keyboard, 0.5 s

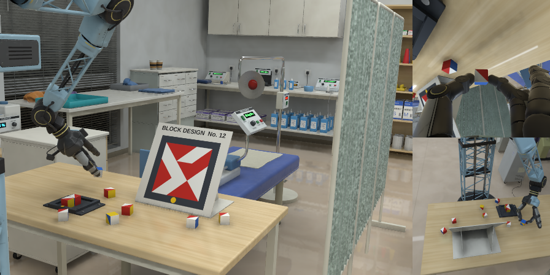R -403 473 1675, 53 79 31, -34 -13 93, 26, tips 0 -26 176, 30 106 171, 0 24 178, -30 108 170. Camera 559, 1 20 98, 100 -3 0

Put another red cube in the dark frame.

> d6 r15 s74 i7 e11 j33 x15
